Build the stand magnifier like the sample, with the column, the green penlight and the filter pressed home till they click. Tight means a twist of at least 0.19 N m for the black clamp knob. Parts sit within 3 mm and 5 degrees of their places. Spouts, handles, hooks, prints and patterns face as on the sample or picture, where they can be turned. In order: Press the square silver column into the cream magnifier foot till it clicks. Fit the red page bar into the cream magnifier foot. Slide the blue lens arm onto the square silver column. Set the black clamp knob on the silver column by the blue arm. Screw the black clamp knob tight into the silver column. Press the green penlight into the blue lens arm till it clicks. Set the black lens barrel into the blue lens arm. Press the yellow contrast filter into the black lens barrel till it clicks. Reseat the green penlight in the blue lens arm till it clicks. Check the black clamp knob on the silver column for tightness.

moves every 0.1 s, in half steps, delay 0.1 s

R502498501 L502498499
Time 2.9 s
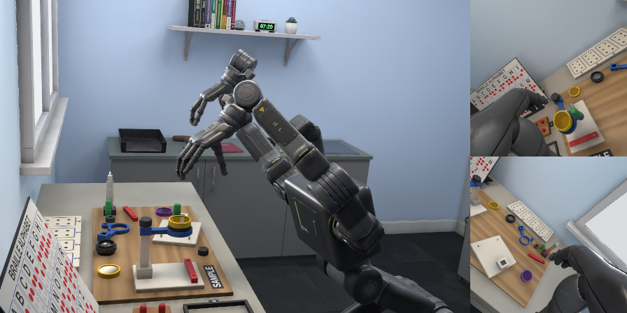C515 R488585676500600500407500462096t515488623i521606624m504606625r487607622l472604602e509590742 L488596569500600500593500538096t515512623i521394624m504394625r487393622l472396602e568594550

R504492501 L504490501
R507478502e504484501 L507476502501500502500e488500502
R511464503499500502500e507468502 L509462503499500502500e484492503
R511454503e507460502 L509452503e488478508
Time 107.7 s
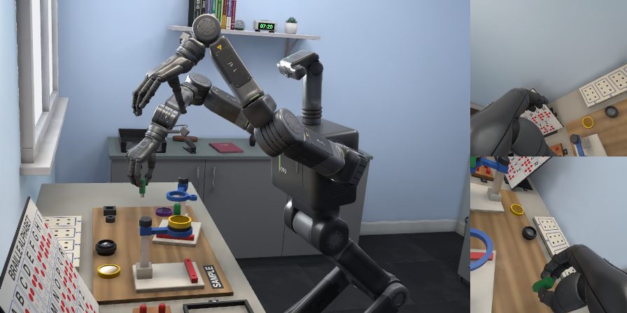C515 R443627640499600500438500422011t515534624i523561625m506558625r491541558l478541552e472562735 L460559571500600500591500542096t515512623i521394624m504394625r487393622l472396602e534567569

R583456464500508500500e521454465
R583456464499508498500r500502499l500501499e522456462
R585458464499510498500e525456457
R586462466500510500500e528456454
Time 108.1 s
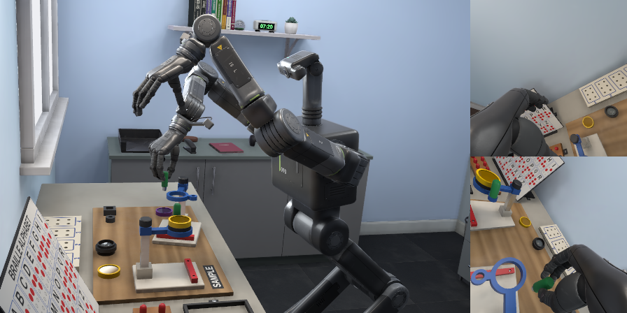C515 R461618632500600500432500426011t515533624i523561625m506558625r490542556l478542551e477551727 L460559571500600500591500542096t515512623i521394624m504394625r487393622l472396602e534567569

R588472465500510500500t500509497i500496499m500495498e529460450
R582486467499510498500t500510497i500495499m500494498e528466446
R558512476501506498500t500511497
R528530489
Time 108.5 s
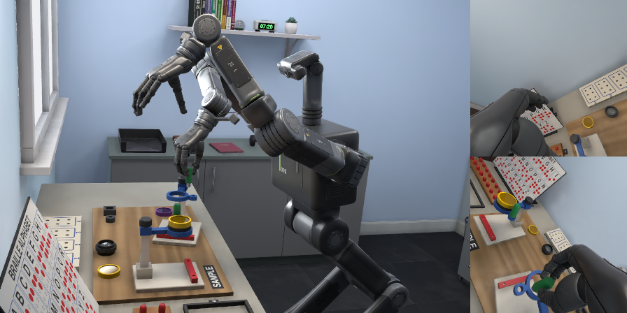C515 R479614625500600500427500432011t515533624i524561625m506558626r490543556l478542550e483544716 L460559571500600500591500542096t515512623i521394624m504394625r487393622l472396602e534567569

R510526499500502500500t500509498i499496499
Rt500507498i499497499m500495498
Rl500500501
hold
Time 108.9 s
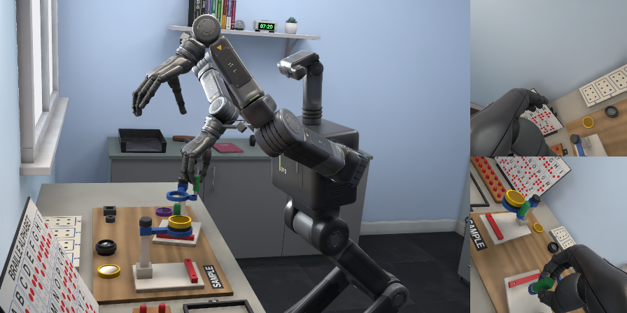C515 R481618624500600501426500433012t515533624i524561625m506558626r490543556l478542551e483545714 L460559571500600500591500542096t515512623i521394624m504394625r487393622l472396602e534567569

Rt500508498m500496498
hold
hold
R499498502
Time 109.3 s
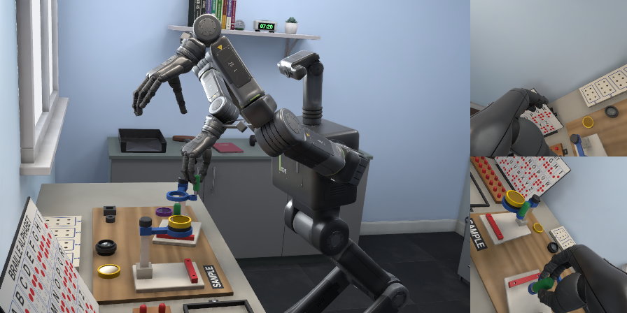C515 R481618624500600501426500433012t515533624i524561625m507559626r490543556l478542551e483545714 L460559571500600500591500542096t515512623i521394624m504394625r487393622l472396602e534567569

hold
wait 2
R501498502
R499500502
R496500501
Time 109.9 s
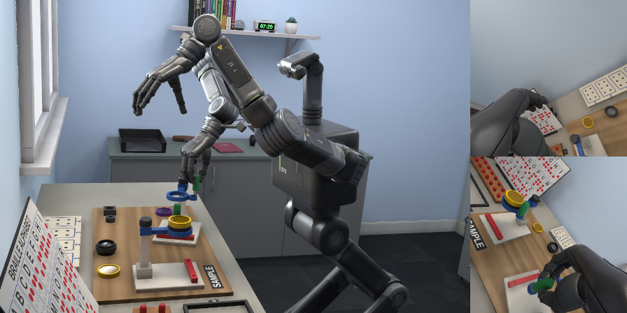C515 R481618624500600501426500433012t515533624i524561625m507559626r490543556l478542551e482545715 L460559571500600500591500542096t515512623i521394624m504394625r487393622l472396602e534567569

R494500502501500502500
R496500501
R499504502
R501506502
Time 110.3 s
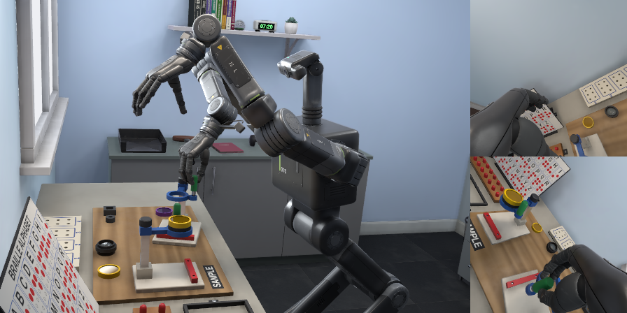C515 R480619624499600501426500433012t515533624i524561625m507559626r490543556l478542551e482545714 L460559571500600500591500542096t515512623i521394624m504394625r487393622l472396602e534567569

R502508501
R502508501
R501510502
R501510502
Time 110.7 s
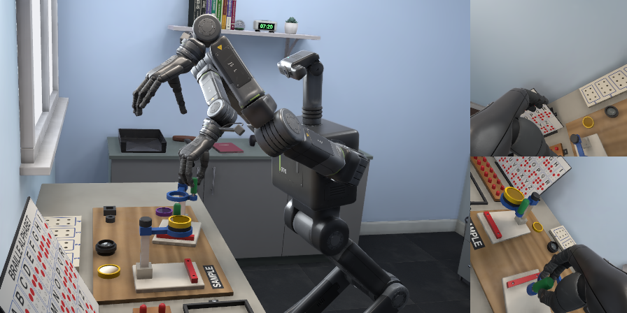C515 R480621624499600501426500433012t515533624i524561625m507558626r490543556l478542551e481546714 L460559571500600500591500542096t515512623i521394624m504394625r487393622l472396602e534567569

R502512501t501509497m499495498
R501498502t501510497i499496499
R501494502l501500500
hold
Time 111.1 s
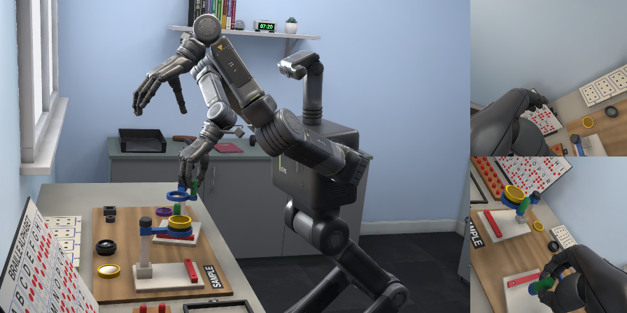C515 R480622624499600501426500433012t515533624i524561625m506559626r490543556l478542551e481547713 L460559571500600500591500542096t515512623i521394624m504394625r487393622l472396602e534567569

Rm500494497
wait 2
Rt501513496i499494498m500493497
R503502503t503523491i498489496m500489494r500500501l500499501
R505508503t504532486i498484494m499484492
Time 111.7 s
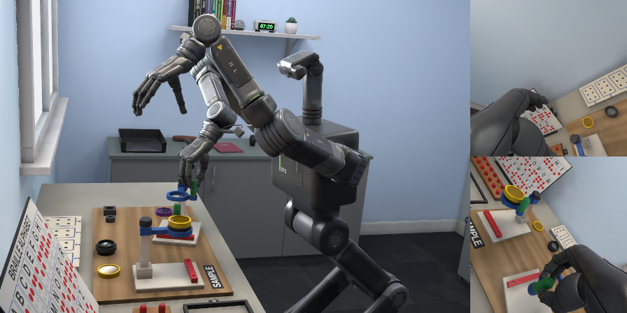C515 R480622624499600501426500433011t515534624i523561625m506558625r490543556l478542551e481547713 L460559571500600500591500542096t515512623i521394624m504394625r487393622l472396602e534567569

R505512503t503529487i498485494m499485492l501500500
R505516503t503530487r500500499l500500499
R503520503t504531486i497485494m499484492
R503520503
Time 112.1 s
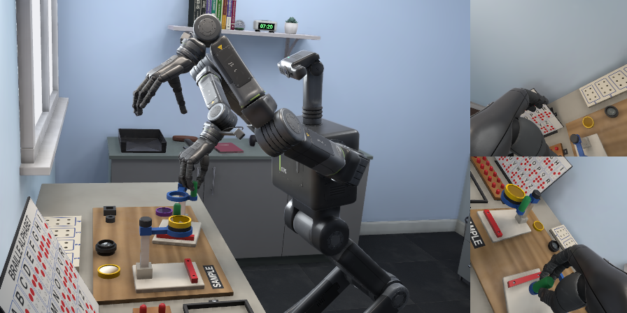C515 R480623624498600500426499433009t516534624i525559625m507558625r490543556l478541551e481547713 L460559571500600500591500542096t515512623i521394624m504394625r487393622l472396602e534567569

R505526503
R505530503
hold
hold
R504512501
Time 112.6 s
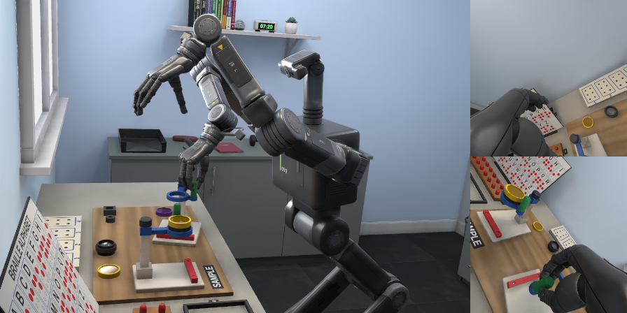C515 R480623624498600499426498433009t516534624i525559625m508558625r490543556l478541551e480547713 L460559571500600500591500542096t515512623i521394624m504394625r487393622l472396602e534567569

R505498503
R504492501
R504490501
Rt502525490i497489496m498487494l501501500
